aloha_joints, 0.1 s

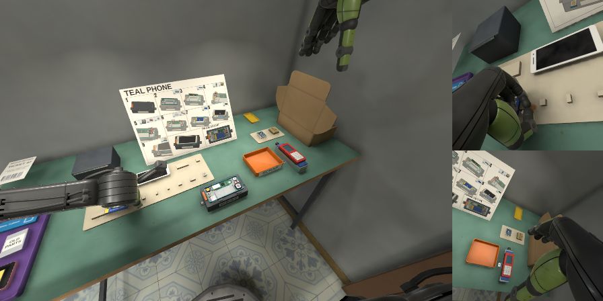R joints -13 134 53 95 -64 82 -142, 421 -255 419, 0 0 -100, 100 0 0, 96, tips 15 -12 123, 21 106 124, 4 106 125, -13 107 122, -28 104 102. L joints 90 50 -104 130 48 -99 120, 420 229 20, 2 1 -100, -77 -64 -2, 0, tips 17 -37 107, 19 -52 108, 6 -43 66, -10 -41 59, -21 -40 53. Torso joints 365. Base. Head -10 42. Camera 104 -13 490, 73 -12 -67, -17 -99 0
[1.572, 0.881, -1.809, 2.269, 0.838, -1.733, 2.099, 0.00, 0.017, -0.037, 0.107, 0.019, -0.052, 0.108, 0.006, -0.043, 0.066, -0.010, -0.041, 0.059, -0.021, -0.040, 0.053, -0.234, 2.337, 0.925, 1.658, -1.118, 1.435, -2.472, 1.00, 0.015, -0.012, 0.123, 0.021, 0.106, 0.124, 0.004, 0.106, 0.125, -0.013, 0.107, 0.122, -0.028, 0.104, 0.102, 0.365, 0.000, 0.000, 0.000, -0.166, 0.736]

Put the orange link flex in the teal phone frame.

[1.606, 0.790, -1.752, 2.276, 0.903, -1.767, 2.065, 0.00, 0.018, -0.042, 0.104, 0.020, -0.049, 0.107, 0.006, -0.044, 0.064, -0.010, -0.042, 0.058, -0.021, -0.040, 0.053, -0.234, 2.337, 0.924, 1.657, -1.118, 1.435, -2.473, 1.00, 0.015, -0.012, 0.123, 0.021, 0.106, 0.124, 0.004, 0.106, 0.125, -0.013, 0.107, 0.122, -0.028, 0.104, 0.102, 0.365, 0.000, 0.000, 0.000, -0.166, 0.736]
